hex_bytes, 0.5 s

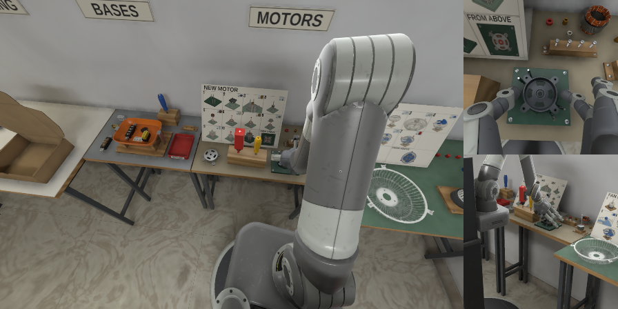R 274 758 481, 7 83 55, 99 0 -13, 79, tips 0 -53 176, 30 103 173, 0 50 178, -30 100 174. Base. Camera 809, 0 83 56, 100 0 0

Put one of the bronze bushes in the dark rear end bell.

9287FF64580080080071A8008008008008B27768008008008008BF775800800800
